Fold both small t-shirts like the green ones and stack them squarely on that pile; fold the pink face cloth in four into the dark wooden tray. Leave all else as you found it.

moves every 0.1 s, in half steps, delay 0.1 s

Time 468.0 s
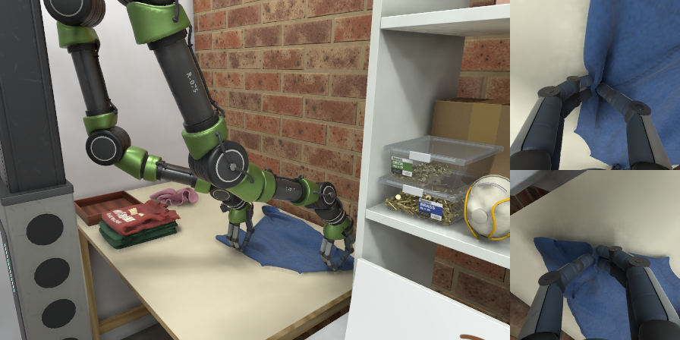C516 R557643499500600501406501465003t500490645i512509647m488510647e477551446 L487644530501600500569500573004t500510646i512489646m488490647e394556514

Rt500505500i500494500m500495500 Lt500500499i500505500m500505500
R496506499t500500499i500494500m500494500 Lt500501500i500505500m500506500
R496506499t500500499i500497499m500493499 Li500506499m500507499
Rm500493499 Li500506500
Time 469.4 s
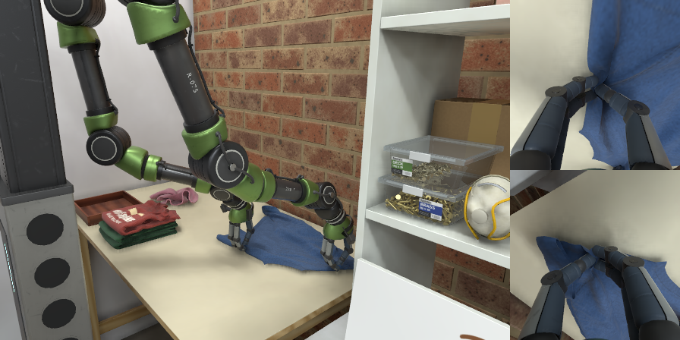C516 R557643499500600501406500465000t500492645i512504647m488504646e477551446 L487644530501600500569500573000t500508645i512496646m488497646e394556514

R499458504 L504458508503498499500
R499436508501502498500 L507436509
R498426510501502496500 L508426512503496497500
R497420509502502494500 L508420514504496495500
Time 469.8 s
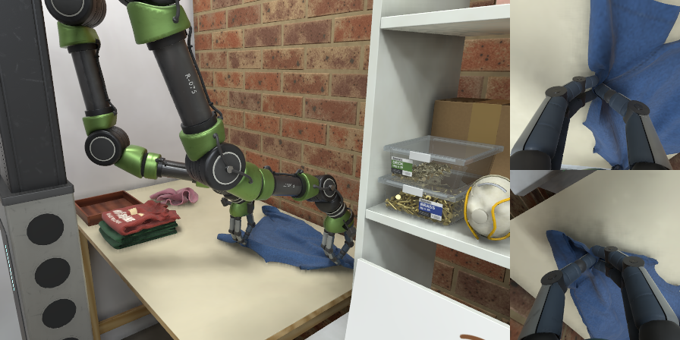C516 R558637500500600501406501465000t500493645i512504647m488504646e475552445 L488637532501600501568499573000t500508645i512496646m488497646e393557514

R498416512502502494500 L509416516504496495500
R498412512505502493500 L511412521507496494500
R497408514507502494500 L512406526507496492500
R496402516508502490500 L511402534508496490500
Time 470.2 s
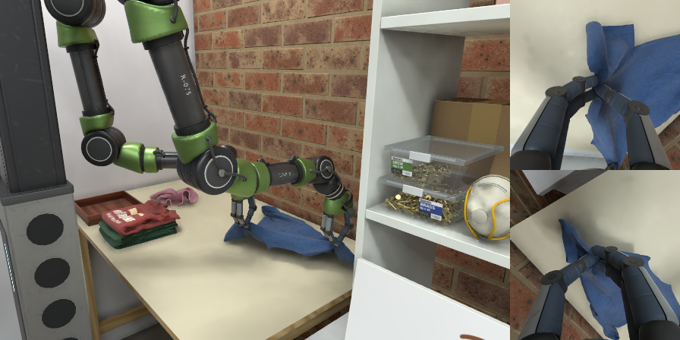C516 R557623502504600503406505466000t500493645i512504647m488504646e471554443 L490623535504600503566495575000t500508645i512496646m488497646e391557514

R494396515509502488500 L510396542509496488500
R492390516512500485500 L509390550511496487500
R491384518512500485500 L509384557512496485500
R491380520513500483500 L510380559513496483500
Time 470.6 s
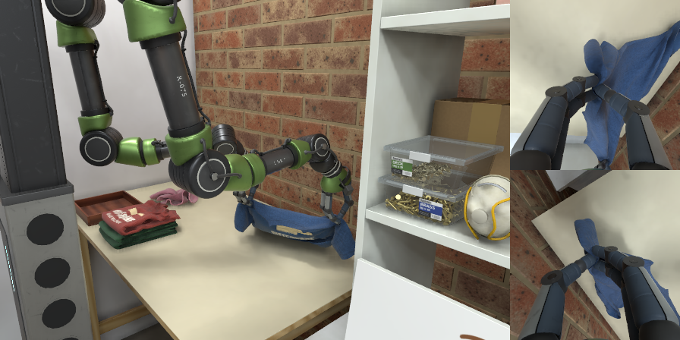C516 R557606505511599508406513467000t500493645i512504647m488504646e468555440 L492606542511599508564487576000t500508645i512496646m488497646e389557515

R490374522513500483500 L512376560513494483500
R490372522513500483500 L515372559513494483500
R490370522514500486500 L515370557513494483500
R490370522514502486500 L515370557513494483500
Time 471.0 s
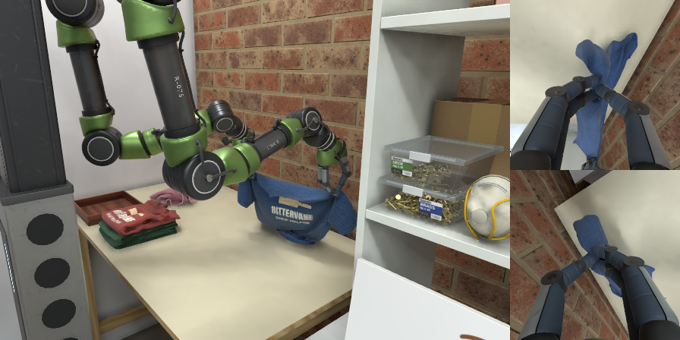C516 R556586508520597515408524469000t500493644i512504647m488504646e465555439 L495586552520597515560476576000t500508645i512496646m488497646e390557515

R490370522514502484500 L515370557513494481500
R488372521513500483500 L515372557513496483500
R488376521513500483500 L514376554513496483500
R488382521512500485500 L516382550512496485500
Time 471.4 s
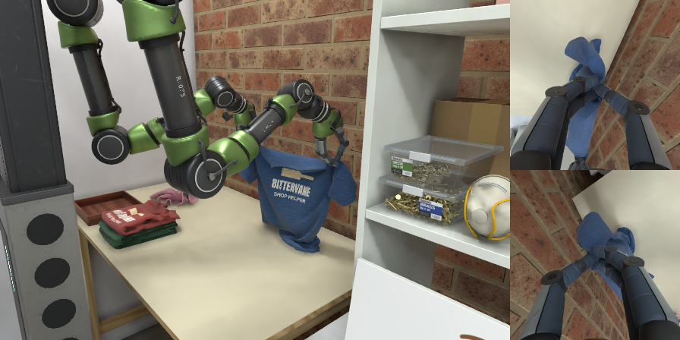C516 R555565512528593522410534471000t500493644i512504647m488503646e466555441 L498565561528593522555465576000t500508644i512496646m488497646e395556517

R488386521511500487500 L514386548510496484500
R489394519511500487500 L513394545510496484500
R489400517510500489500 L513400541509496486500
R489408517509502488500 L511406538509496486500
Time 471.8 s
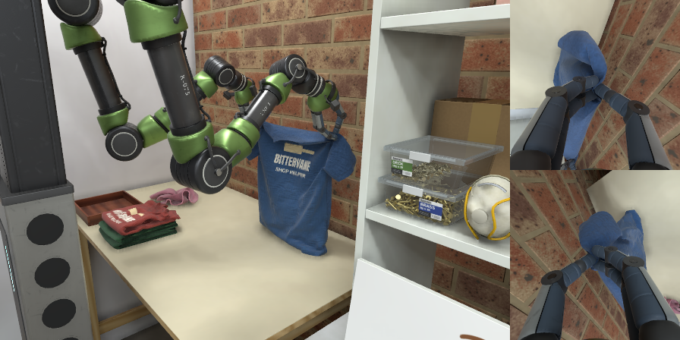C516 R553547516536589528413543474000t500493644i512504647m488503646e468554444 L501547569536589528550456575000t500508644i512496646m488497646e403555520

R490412516509502488500 L510412536509496488500
R490420516508500490500 L510420531509496488500
R491424514508500490500t500529481 L510426529506498489500
R491428512507500492500 L509430529506498489500
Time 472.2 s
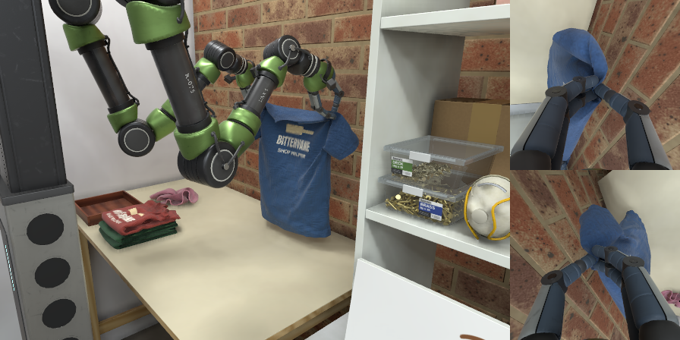C516 R552533519541585532416549476000t500493644i512504647m488503646e471552449 L503533575541585533545450573000t500508644i512496646m488497646e411552523

R491434512507500492500 L507434526506498489500
R495454509 L505452517
hold
L499490502
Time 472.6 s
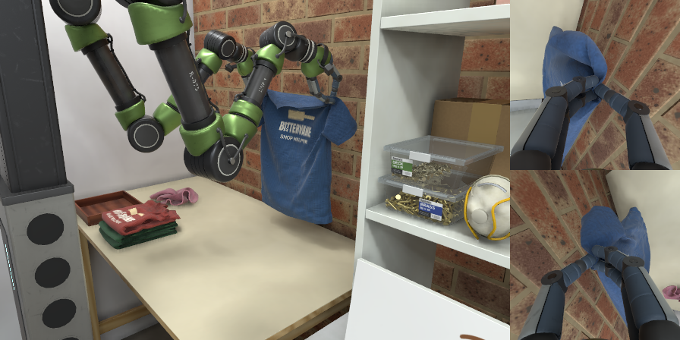C516 R552524521544583535418553478000t500493644i512504647m488503646e474551453 L505523579545582536542446572000t500508644i512496646m488497646e417550526

R496496499
hold
hold
hold
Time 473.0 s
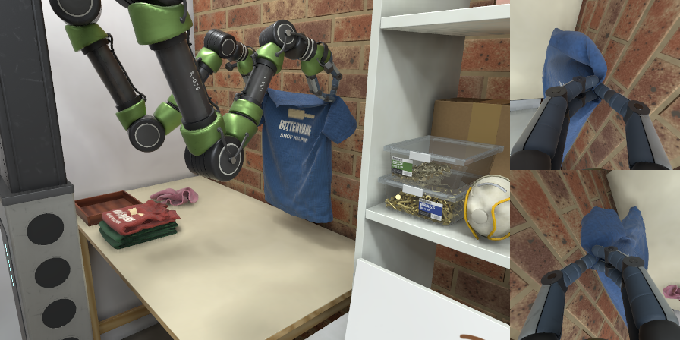C516 R551523521544582535418553478000t500493644i512504647m488503646e474550454 L505523580545582536542445572000t500508644i512496646m488497646e417550526

hold
hold
hold
hold
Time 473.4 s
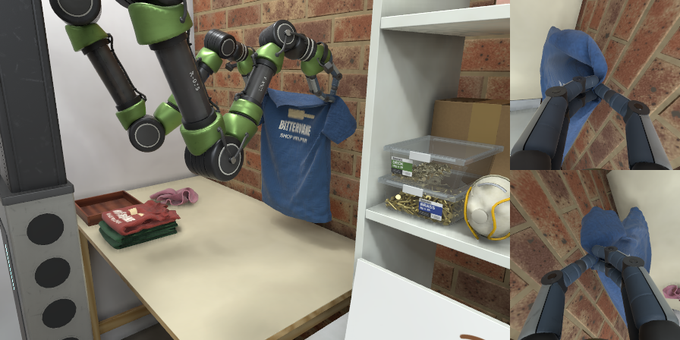C516 R551523521544582535418553478000t500493644i512504647m488503646e474550454 L505523580545582536542445572000t500508644i512496646m488497646e417550526

hold
hold
hold
hold
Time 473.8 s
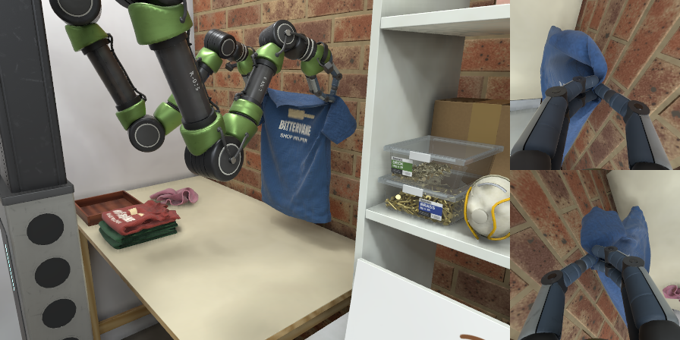C516 R551523521544583535418553478000t500493644i512504647m488503646e474550454 L505523580545582536542445572000t500508644i512496646m488497646e417550526

hold
hold
hold
hold
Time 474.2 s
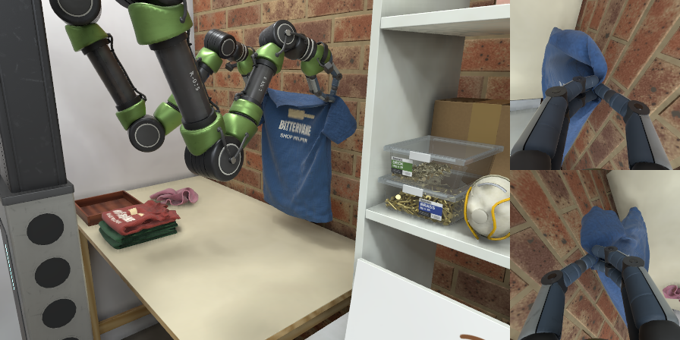C516 R551523521544583535418553478000t500493644i512504647m488503646e474550454 L505523580545582536542445572000t500508644i512496646m488497646e417550526

hold
hold
hold
hold
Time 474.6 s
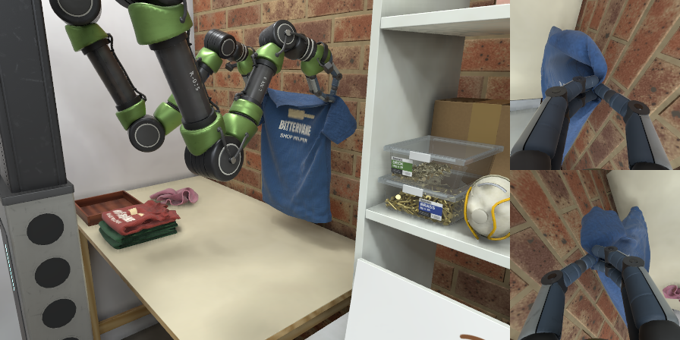C516 R551523521544583535418553478000t500493644i512504647m488503646e474550454 L505523580545582536542445572000t500508644i512496646m488497646e417550526

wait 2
R498520510 L496520511499502502500
R498542523 L496542522500504504500
R493558530 L493560530500506504500
R492564527499500502500 L490566526500506504500
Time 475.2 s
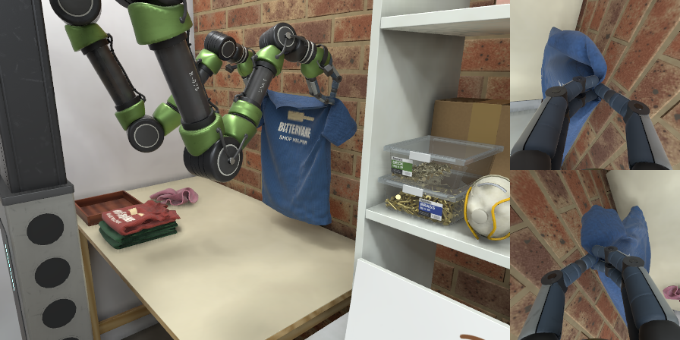C516 R552526523544583535418553478000t500493644i512504647m488503646e473551453 L505526581544582535543446572000t500508644i512496646m488497646e416550527

R489566517497500503500 L489566517498504506500
R487568506496500505500 L487568506498502506500
R477568492496500505500 L480570491495502507500
R467572475495500507500 L466572477495500507500
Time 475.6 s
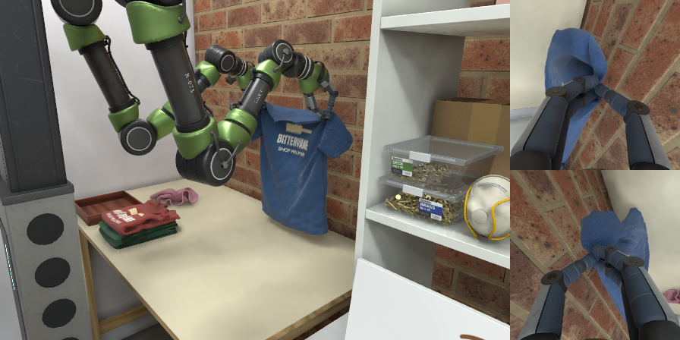C516 R550536526543584534417552478000t500493644i512504647m488503646e470552450 L504537585543584534547448571000t500508644i512496646m488497646e410552526

R452572461495500507500 L450572462495500509500
R440576450493500508500 L437574451495500509500
R432580447492500510500 L433578445492500510500
R428584446491500512500 L431584445492500510500
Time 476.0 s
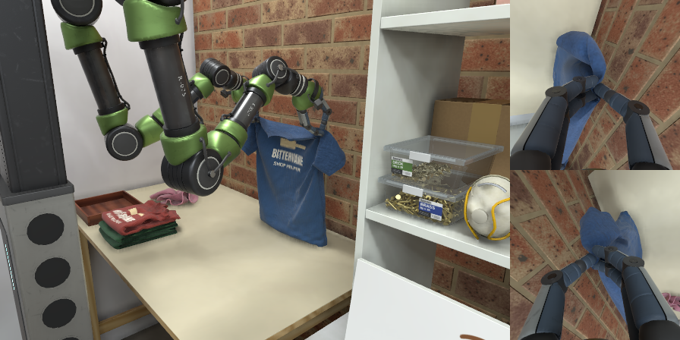C516 R544549521540586531415548476000t500493644i512504647m488503646e462555442 L497549580539587531549452573000t500508644i512496646m488497646e400555521

R429586444491500512500 L429588444490500511500
R430590442489500513500 L427590443489500513500
R426592441489500513500 L426592441489500513500
R422594439489500513500 L425594438491500514500
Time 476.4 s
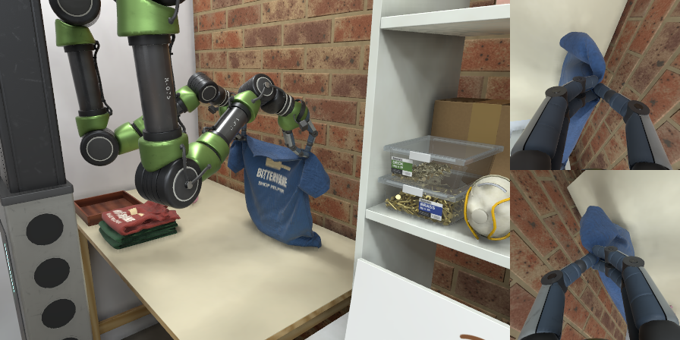C516 R532563512534590527412541474000t500493644i512504647m488503646e453557429 L486563571533590527552459575000t500508644i512496646m488497646e385557515

R421596437489500513500 L421596437491500514500
R421598437489500513500 L419596436489500513500
R421598437491500514500 L420598439489500513500
R423598437491500514500 L422598439489500513500
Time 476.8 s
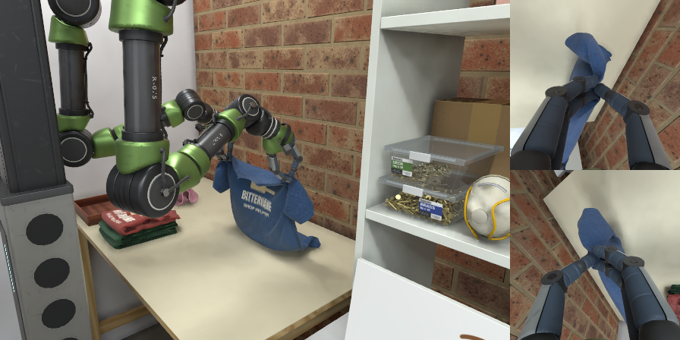C516 R520579502527594521410533472000t500493644i512504647m488503646e444556416 L473579561527594521555467577000t500508644i512496646m488497646e370556510

R425596438491500512500 L424598440491500512500
R425596438491500512500 L424596440491500512500
R428592441491500512500 L427592443492500510500
R431590445492500510500 L430588447492500510500
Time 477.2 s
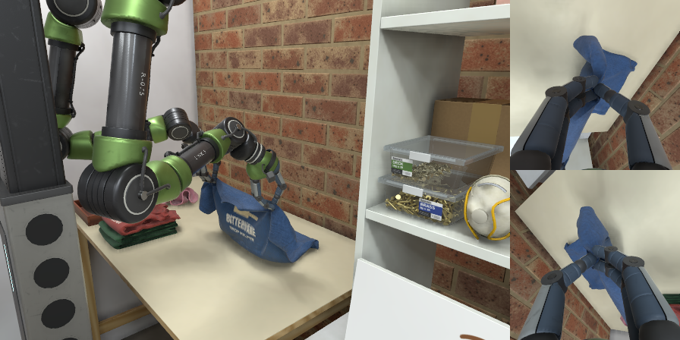C516 R507595492521596516408525470000t500493644i512504647m488503646e438553403 L461595551520597516556475579000t500508644i512496646m488497646e356553508

R436586449492500510500 L435586451492500510500
R441582453492500510500 L439582452492500510500
R446578457493500508500 L444580456493500508500
R449576460493500508500 L449576460493500508500
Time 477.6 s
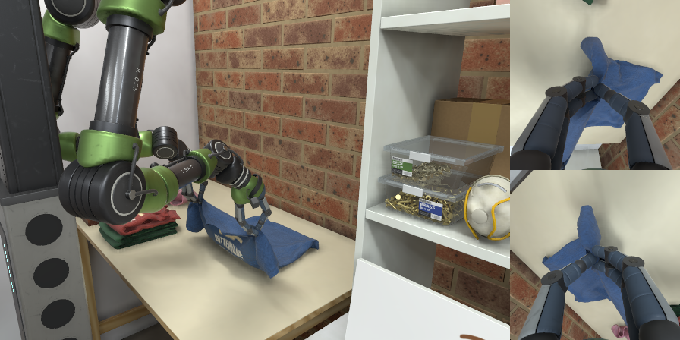C516 R496609484515598512407518469000t500493644i512504647m488503646e436549394 L450609542515598512558481580000t500508644i512496646m488497646e347550509

R454572464495500507500 L454572464493500508500
R456568464495500507500 L457568465
R461564467495500507500 L460564468495502507500
R462560469495500507500 L462560471495502507500
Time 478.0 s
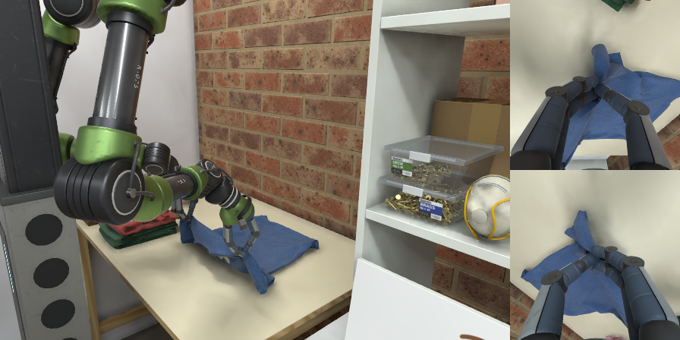C516 R488622477512599509406514469000t500493644i512504647m488503646e438547388 L442622536511599509558487580000t500508644i512497646m488497646e342548511

R466558470495500507500 L465558472493500506500
R468554476496500505500 L467554475
R476538483 L476538483497500503500
hold
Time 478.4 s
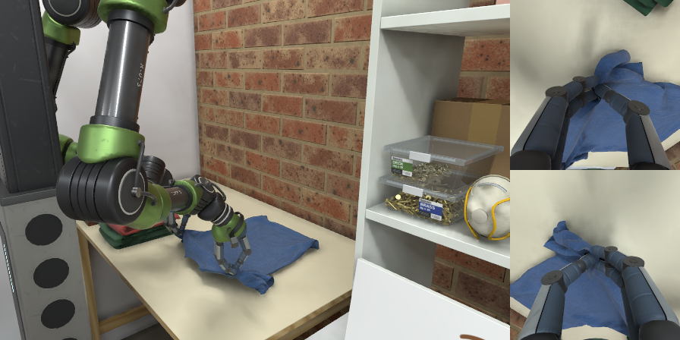C516 R483631473508599506405510469000t500493644i512504647m488503646e440547386 L436631531508600506559491580000t500508644i512497646m488497646e341547515

R495508496499500502500
hold
hold
hold
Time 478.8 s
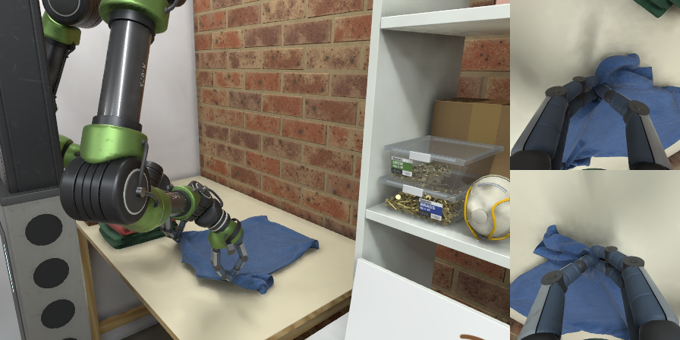C516 R481634471507600506405509469000t500493644i512504647m488503646e441547386 L435634530507600505559492580000t500508644i512497646m488497646e341547515

hold
L501500498
R502500501 L503500499
hold
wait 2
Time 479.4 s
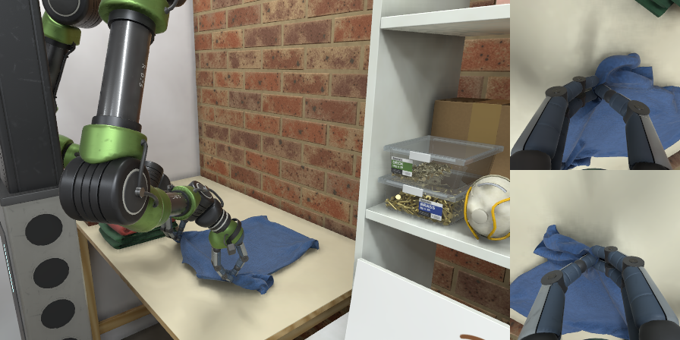C516 R481634472507600506405508469000t500493644i512504647m488503646e441547386 L435634530507600505559492580000t500508644i512497646m488497646e341547516

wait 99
R497490497 L494492498
R494484493 L490484498
R495484492 L490484498
R498490495498500499500
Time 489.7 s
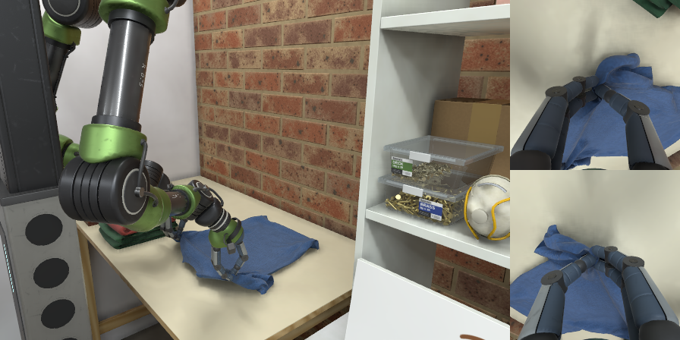C516 R481633471507600506405509469000t500493644i512504647m488503646e441546385 L434633530507600505559492580000t500508644i512497646m488497646e340547516

hold
hold
hold
hold
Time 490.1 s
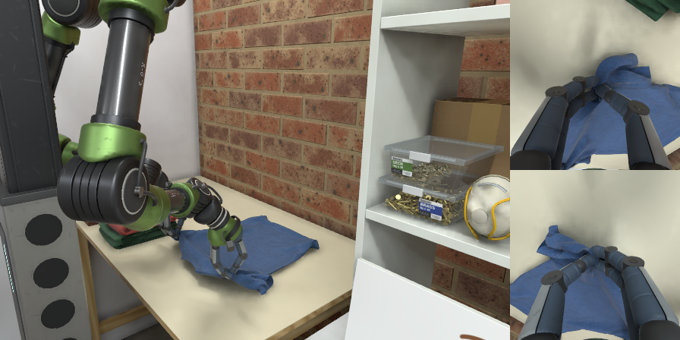C516 R481632470507600505405509469000t500493644i512504647m488503646e441546384 L433632530507600505559492580000t500508644i512497646m488497646e339546516

hold
B494499500
B481497500
B466494500
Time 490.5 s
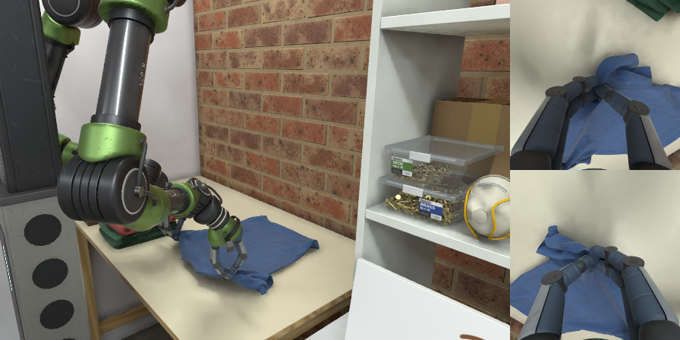C516 R480632470507600505405508469000t500493644i512504647m488503646e441546384 L433632529506600505559492580000t500508644i512497646m488497646e339546515

B455491501
B451491501
B453492501
B463493500
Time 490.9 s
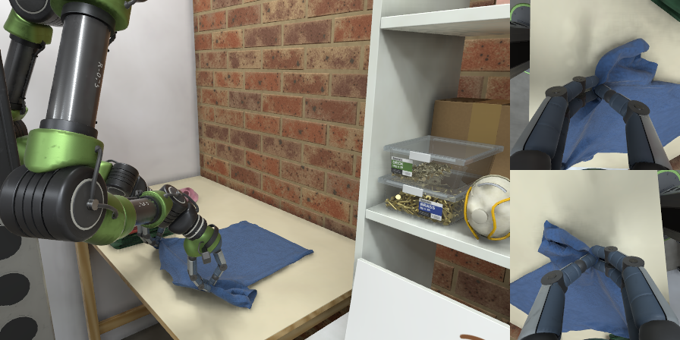C516 R466632454508600505406509468000t500493644i512504647m488503646e429546370 L419632513507600506559491580000t500508644i512497646m488497646e326546502

B478495500
hold
L511504510
hold
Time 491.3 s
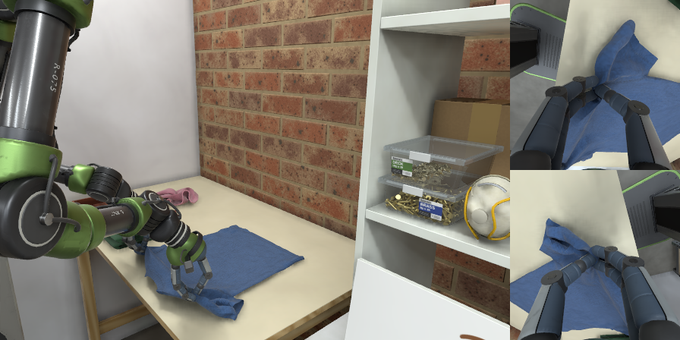C516 R460632447508600506406509468000t500493644i512504647m488503646e421546362 L413631506507600506559491580000t500508644i512497646m488497646e320546493

hold
hold
hold
hold
